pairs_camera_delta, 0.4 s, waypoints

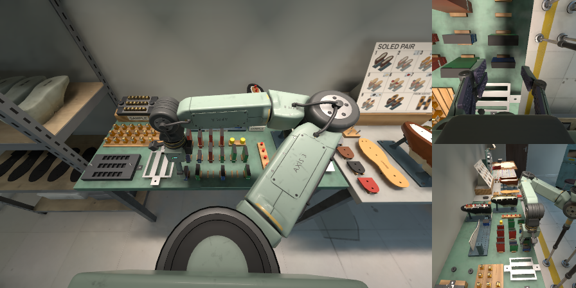R -122 85 545, 0 64 77, 1 77 -64, 63. Base. Head 1 50. Camera 544, 0 -64 -77

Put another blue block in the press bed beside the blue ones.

position x=-1 y=+6 z=+10 rotation rx=+0.0 ry=-0.1 rz=+0.1 | base forward=+0 left=+0 turn_left=+0.0
